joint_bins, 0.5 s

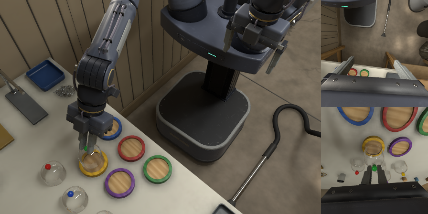R joints -19 77 1 29 -28 55 16, 758 13 914, 45 8 -89, -17 98 0, 15. L joints -8 2 2 101 -20 82 14, 374 243 1098, 0 0 -100, 0 100 0, 110. Torso joints 499. Camera 898 378 1594, -45 -35 -82, -62 78 0

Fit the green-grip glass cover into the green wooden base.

114 122 123 147 126 122 148 21 128 128 128 128 128 128 128 255 128
